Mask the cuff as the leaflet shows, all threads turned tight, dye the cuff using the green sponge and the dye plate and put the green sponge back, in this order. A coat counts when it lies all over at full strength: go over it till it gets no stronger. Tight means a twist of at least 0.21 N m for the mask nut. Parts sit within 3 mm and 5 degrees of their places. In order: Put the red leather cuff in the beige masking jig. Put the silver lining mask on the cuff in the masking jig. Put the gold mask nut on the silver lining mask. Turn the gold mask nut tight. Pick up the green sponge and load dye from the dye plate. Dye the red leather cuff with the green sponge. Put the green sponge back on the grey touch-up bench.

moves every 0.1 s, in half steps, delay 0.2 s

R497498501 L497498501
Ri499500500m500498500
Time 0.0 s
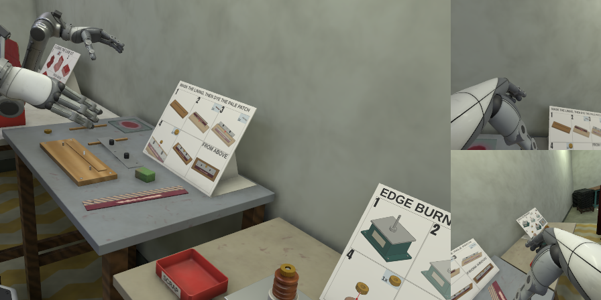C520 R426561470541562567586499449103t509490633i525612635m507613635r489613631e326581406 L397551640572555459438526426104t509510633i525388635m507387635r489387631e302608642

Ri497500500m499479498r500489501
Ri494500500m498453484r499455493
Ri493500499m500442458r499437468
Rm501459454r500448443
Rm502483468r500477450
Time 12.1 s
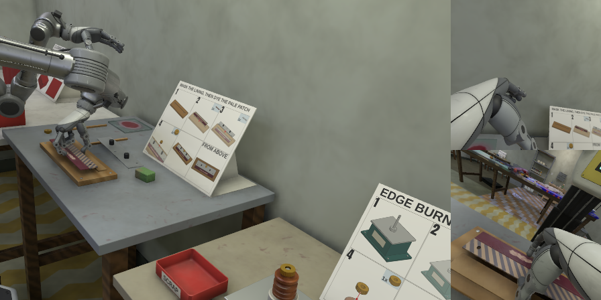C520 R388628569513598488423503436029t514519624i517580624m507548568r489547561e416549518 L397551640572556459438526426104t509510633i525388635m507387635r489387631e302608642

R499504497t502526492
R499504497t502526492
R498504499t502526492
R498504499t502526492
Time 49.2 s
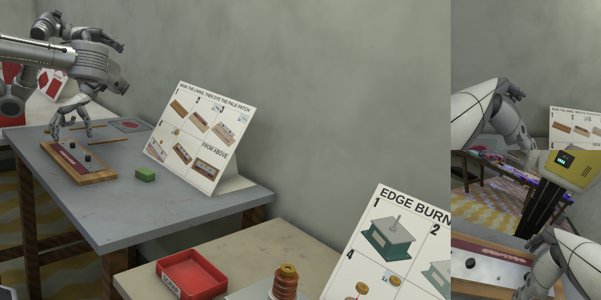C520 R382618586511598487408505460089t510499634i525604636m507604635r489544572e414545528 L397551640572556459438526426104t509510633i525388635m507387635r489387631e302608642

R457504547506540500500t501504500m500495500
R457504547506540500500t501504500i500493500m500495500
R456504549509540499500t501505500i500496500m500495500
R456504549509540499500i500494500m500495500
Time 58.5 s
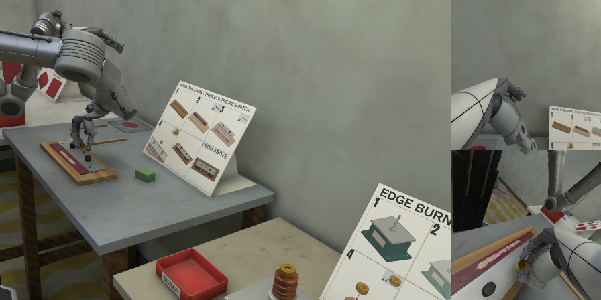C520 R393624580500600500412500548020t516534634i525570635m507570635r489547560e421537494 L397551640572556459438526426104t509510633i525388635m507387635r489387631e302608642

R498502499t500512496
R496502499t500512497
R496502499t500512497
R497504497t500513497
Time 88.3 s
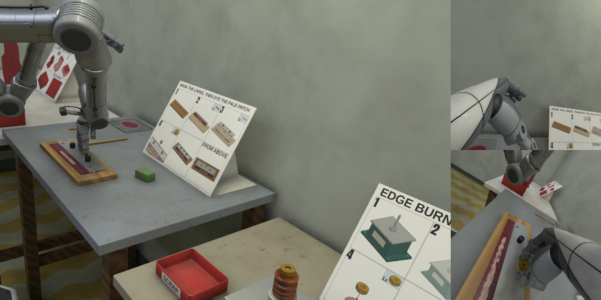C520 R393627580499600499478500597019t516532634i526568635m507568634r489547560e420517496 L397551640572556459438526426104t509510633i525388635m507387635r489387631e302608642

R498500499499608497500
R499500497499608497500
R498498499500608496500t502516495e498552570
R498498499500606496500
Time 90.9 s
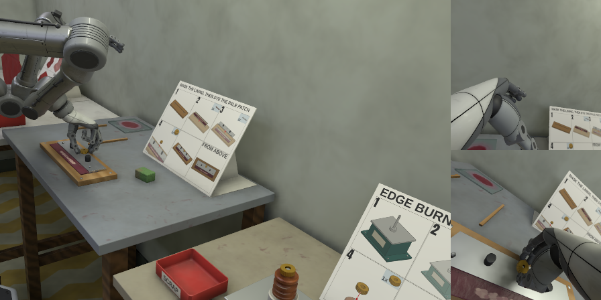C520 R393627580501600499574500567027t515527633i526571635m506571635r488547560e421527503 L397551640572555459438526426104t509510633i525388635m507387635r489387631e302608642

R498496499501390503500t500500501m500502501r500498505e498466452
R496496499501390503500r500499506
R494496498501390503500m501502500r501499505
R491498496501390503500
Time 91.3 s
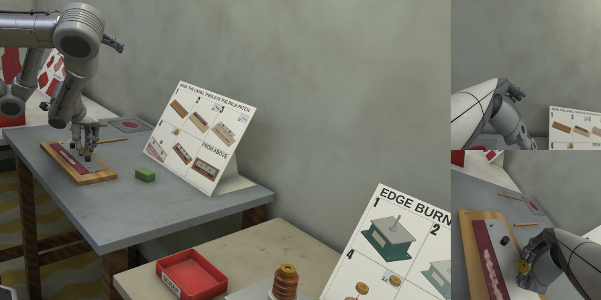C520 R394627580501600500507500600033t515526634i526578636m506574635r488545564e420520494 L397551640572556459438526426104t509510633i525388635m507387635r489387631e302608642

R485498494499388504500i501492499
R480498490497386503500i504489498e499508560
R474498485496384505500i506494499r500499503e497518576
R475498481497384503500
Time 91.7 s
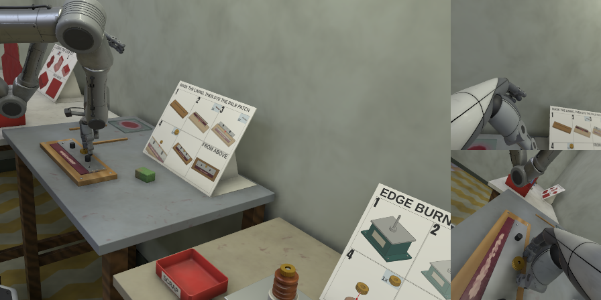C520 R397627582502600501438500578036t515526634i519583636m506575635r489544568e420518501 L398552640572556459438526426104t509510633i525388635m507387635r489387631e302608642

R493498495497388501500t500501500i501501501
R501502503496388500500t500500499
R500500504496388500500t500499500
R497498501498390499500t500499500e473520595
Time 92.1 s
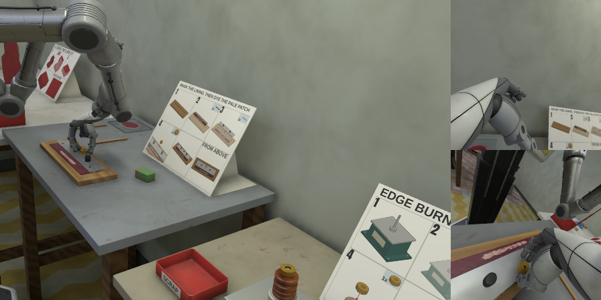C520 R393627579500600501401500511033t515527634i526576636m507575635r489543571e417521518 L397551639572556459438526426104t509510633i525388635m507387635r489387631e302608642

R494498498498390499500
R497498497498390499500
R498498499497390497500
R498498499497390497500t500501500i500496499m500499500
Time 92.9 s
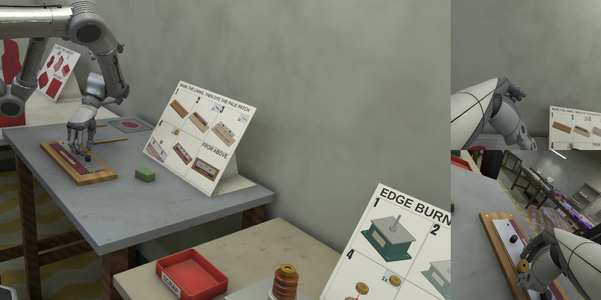C520 R393627580500600501485500401027t515528634i526571635m507573635r489543571e404517548 L397551640572555459438526426104t509510633i525388635m507387635r489387631e302608642

R501498496499536497500t500503499i499496499m500498499
R501500498500580500500t501509497i499493499m500496498r500501498
R501500496500604500500t501515495i498491498m499492497r500500497
R500500496500608500500t501515495r500500497
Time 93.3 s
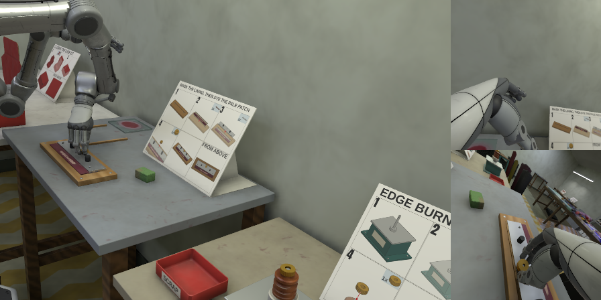C520 R393627580500600500486500401022t515532635i526570635m507570636r489543571e405518546 L397551640572555459438526426104t509510633i525388635m507387635r489387631e302608642

R499498497502608501500t501516495i498491497m500492497r500500497e537522429
R497498497502608501500t501516495r500500497
R497498497502608501500t501516495r500500497
R499498497502608501500t501516496r500500497
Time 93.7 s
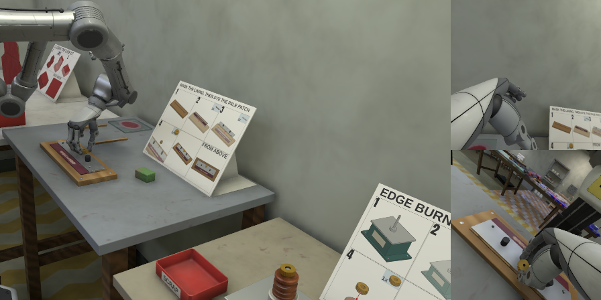C520 R393627580501600499421500438019t516533634i525569635m507568635r489544567e413523533 L397552640572556459438526426104t509510633i525388635m507387635r489387631e303609642

R499498497504608501500t501516496i499492498r500501497
R499498497504608501500t501516496r500501497
R498498499504608501500t501517495
R498498499502608501500t501516495r500501498
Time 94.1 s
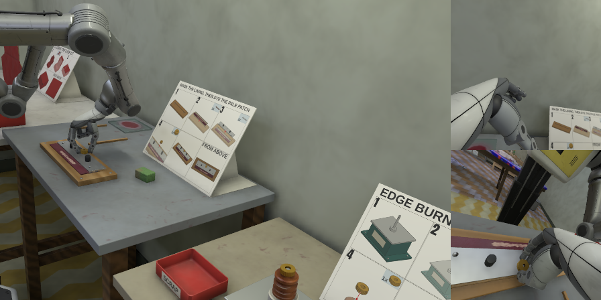C520 R393627580500600499400500501019t516532634i526568635m507568635r489544564e418523518 L397551640572556459438526426104t509510633i525388635m507387635r489387631e303608642

R498498499503608499500t501516495
R498498499503608499500t501516495r499501499
R498498499503608499500t501516495r499501499
R498498499503606499500t501516495
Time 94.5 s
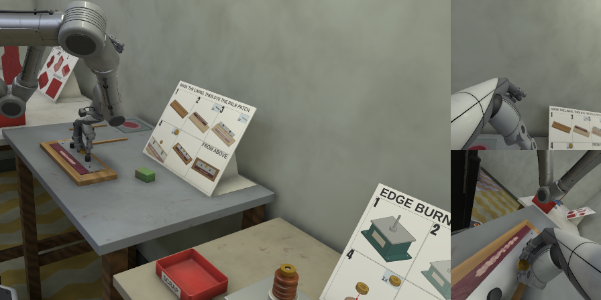C520 R393627580500600499429501570019t516532634i526568635m507568635r489545561e420521500 L397551640572556459438526426104t509510633i525388635m507387635r489387631e303608642

R497498501503606499500t501516495
R499498502503608499500t501517495m499494498e504522506
R499498502501608496500t501517495
R498498499500606496500t501518495
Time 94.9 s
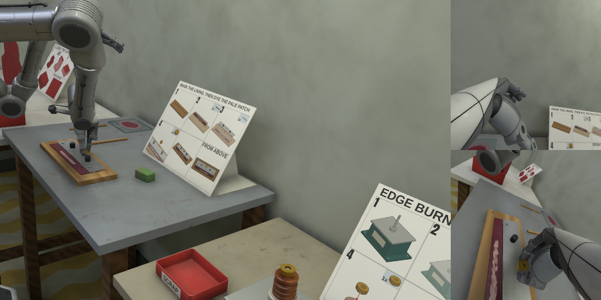C520 R393627580499600500498500600019t515532634i526568635m507568635r488546560e420517496 L397551640572556459438526426104t509510633i525388635m507387635r489387631e303608642

R498498499500606496500t501518495m500496498
R500498500499608497500t501518495e494546579
R500498500499606497500t501517495
R500498500499606497500t501517495e485546585
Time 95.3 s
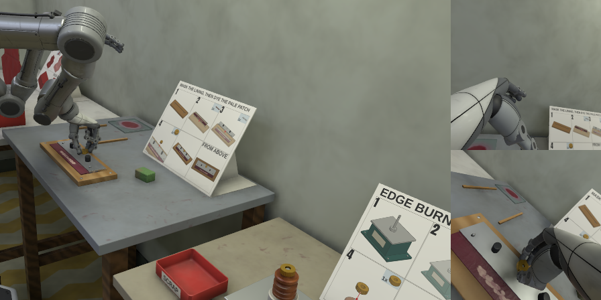C520 R393627580499600501575501566019t515532634i526568635m507567635r488546560e420528506 L397551640572556459438526426104t509510633i525388635m507387635r489387631e302608642

R500498500499606497500t501518495m500496499e480546581
R500498500497600497500t501518495 Le500500500
R498498499497566497500t501518495
Rt501519495i499494498
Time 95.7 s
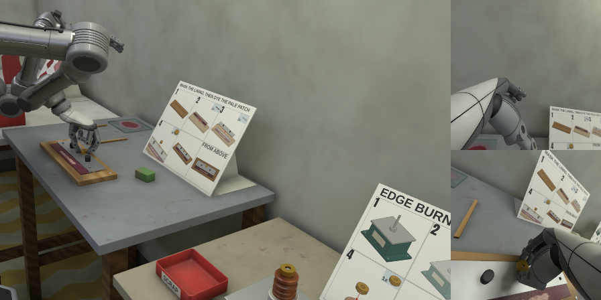C520 R393627580499600501600501506019t515531634i526567635m507567634r488546560e418535518 L397551640572555459438526426104t509510633i525388635m507387635r489387631e302608642

Rt501518495m500498499
Rt501518495
R499498497500500500500t501518495i498493498
Rt501518495
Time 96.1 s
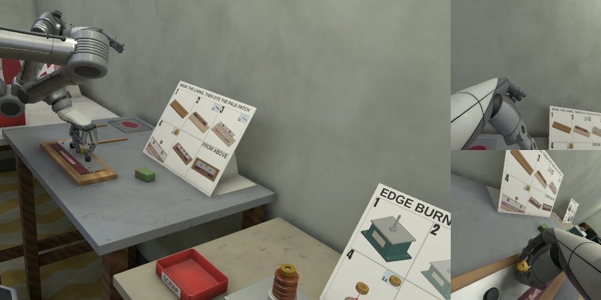C520 R393627579500600500597500477019t515531635i526568635m507565634r488546560e416539523 L397551640572555459438526426104t509510633i525388635m507387635r489387631e302608642

Rt501518495
Rt501518495
Rt500515496
R501498503500496500500t500506498i499497499m500499500
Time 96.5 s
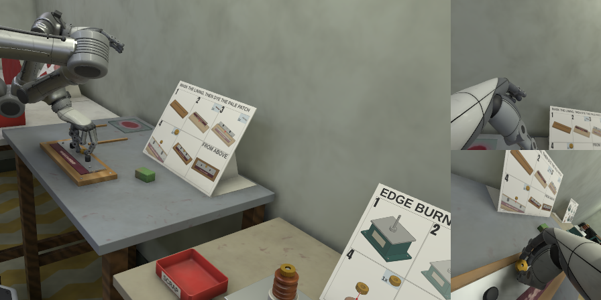C520 R393627579500600499597500477018t515532634i526569636m507565634r488546560e416539523 L397551640572555459438526426104t509510633i525388635m507387635r489387631e302608642

R502498505500490500500t500499500i500501500m500501500
R502498505502460501500
R502498505502424501500i500501500e514470456
R499498502502400501500t500501500i500502500m500501500e517460438
R497500501502394501500t500500499i500503500m500502500e517456427
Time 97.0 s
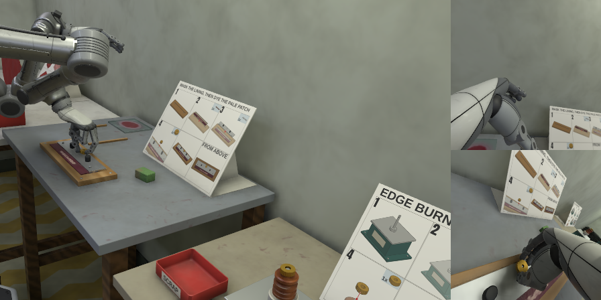C520 R393627580500600499600500495023t515529635i526569636m507567634r488546560e418536519 L397551640572555459438526426104t509510633i525388635m507387635r489387631e302608642

R498500499502392501500t500497499i500506500m500507500r500499502
R498498499501392503500i500504500m500507501r500499506e509456413
R498498499501392503500
R496498499501392503500r501499506e501458434
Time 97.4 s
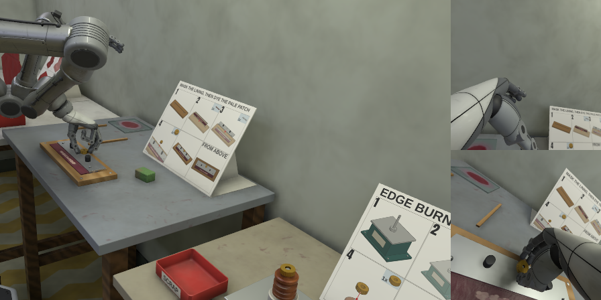C520 R393627580501600499577500563029t515527634i526574636m507571634r488546561e420527504 L397551640572555459438526426104t509510633i525388635m507387635r489387631e302608642

R496498499501392503500t500501500m500501500r501499505
R496498499501392503500r501499505
R498498499501392503500r500499503
R494498498501390503500i500497499m500499500
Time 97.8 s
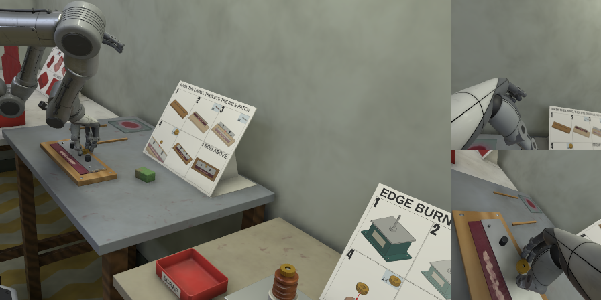C520 R393627580501600499522501597033t514525634i526576636m507575635r489544568e420521496 L397551640572555459438526426104t509510633i525388635m507387635r489387631e302608642

R487498495500390504500t501504500i501496499m500496500
R481496493499392504500t501507500i503497499m500492500e499512549
R477496488496420505500t502510500i505500499m500490500
R473498482496462505500t500503501i507502500m501495500
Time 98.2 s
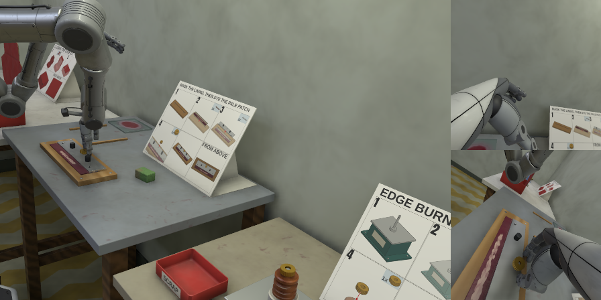C520 R396627581502600501452500588035t515527634i520584636m507574635r489543571e420518497 L398552640572556459438526426104t509510633i525388635m507387635r489387631e302608642

R469498476498518506500t500502500m501495500
R469498476498566506500i508502500m501498499
R475498481500592506500t501515495i506494499m500492497r500500498
R494500498501604503500t503531488i500486497m499487493r500500497
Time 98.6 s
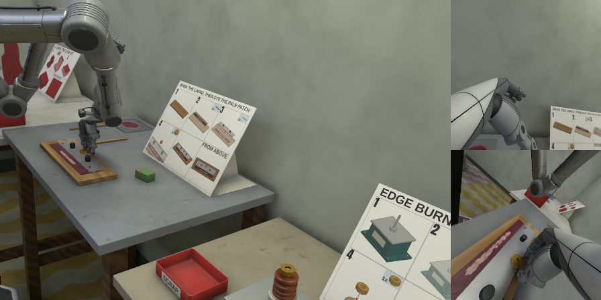C520 R394627581501600501439500579026t516533635i523584636m507566636r489543571e420518497 L398552640572555459438526426104t509510633i525388635m507387635r489387631e302608642

R497502501499606502500t504535485i499484497m499480490r500500497
R493500501500606500500t504534486r500500497e504520512
R488498504501572498500t504533485m500487494r500500497
R486496507501530498500t504532486i499492498m500495498r500500497
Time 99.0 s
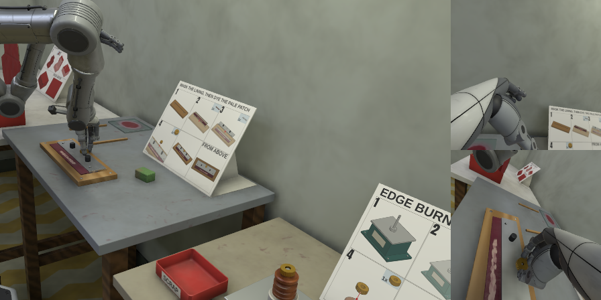C520 R395627579499600500510500600012t516536633i525573634m506558631r489543568e420520494 L398551639572556459438526426104t509510633i525388635m507387635r489387631e302608642

R487496510501506498500t503531486m500501502r500501497
Rt503530486m500501501r500501497
Rt503530486r500501497
R497498503500500500500t503530486r500501497
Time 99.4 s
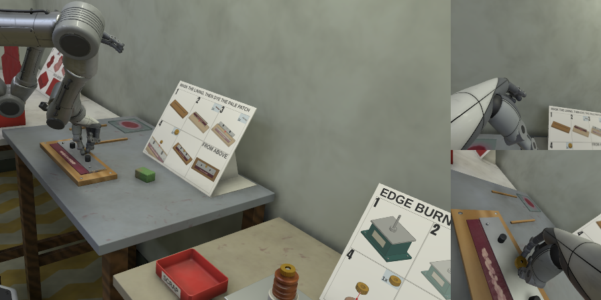C520 R395627578500600500533500594007t517539633i525575634m506549628r489544564e420522495 L398551639572556459438526426104t509510633i525388635m507387635r489387631e302608642

Rt503530486
Rt503528487r500501499
Rt503527487r500501499
R497498501500500500500t503527487
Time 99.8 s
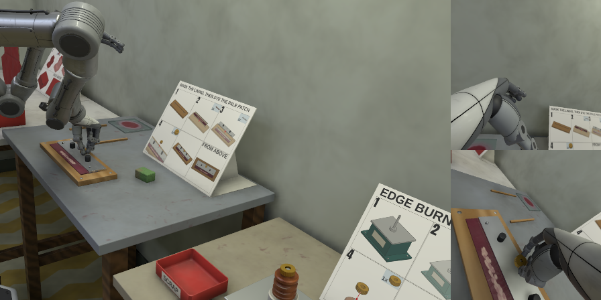C520 R395627578500600500534500594006t517541632i526576634m506550628r489545561e420522494 L397551640572556459438526426104t509510633i525388635m507387635r489387631e302608642

Rt503527487
Rt503528488i498485497m500496500
Rt502527488i498483496
Rt502527488m500496499
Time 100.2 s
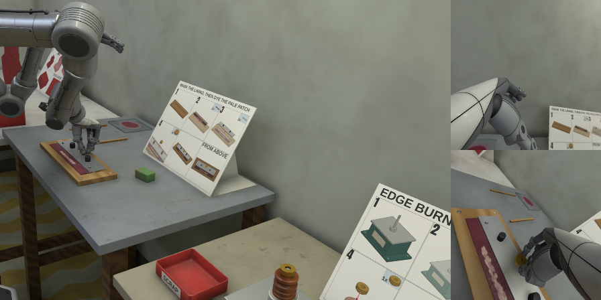C520 R395627577500600499535501594004t517543632i526577634m506551628r489546560e420522493 L397551640572556459438526426104t509510633i525388635m507387635r489387631e302608642

R497498501500500500500t503528487i498482495m500496498
Rt503528487
R497500501t503528487
Rt503528487i497481495
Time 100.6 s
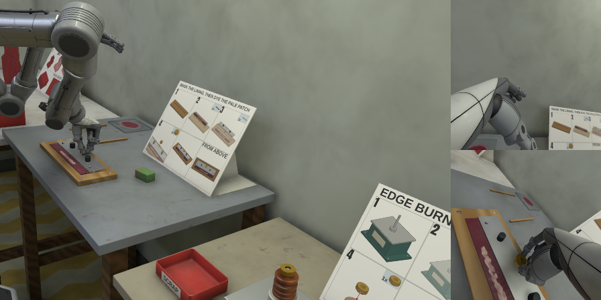C520 R395627577500600500535500594003t518544632i526577635m506549629r489546560e420522493 L397551640572556459438526426104t509510633i525388635m507387635r489387631e302608642

R496498505500496500500t501519493i498487498m499497499
R490496513500490500500t500504499i500497500m500499500
R485496520502486501500t500500499i501500500m500501500
R486494518502488501500t500501499i501502500
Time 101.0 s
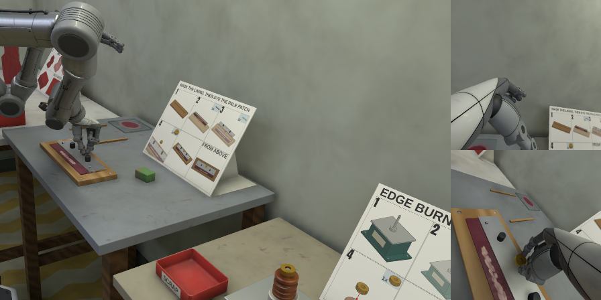C520 R395627577500600500534500594004t517543633i526577635m506548630r489546560e420522493 L397551640572556459438526426104t509510633i525388635m507387635r489387631e302608642

R488494513500492500500m500503501
R488490508500494500500t501505498i500503500m501504502
R489488506500494500500t501504498i500504500m501508503
R489486506502492501500t499496498i500508500m502520505r500498504
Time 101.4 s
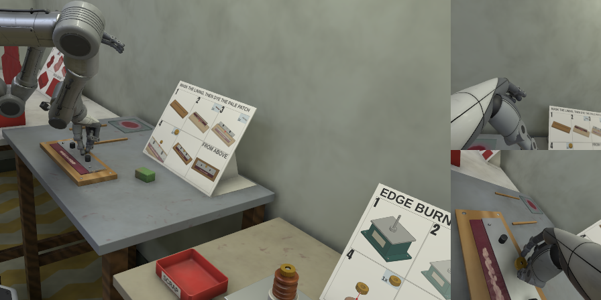C520 R395627579500600500528500596011t516535634i526579635m506547628r489546560e420521494 L398551639572556459438526426104t509510633i525388635m507387635r489387631e302608642

Rt500501500i499498500m501519507r500497511
R494494504501494498500t500499501i499492501m500511506
Rt500498501i499488500
Ri500489500
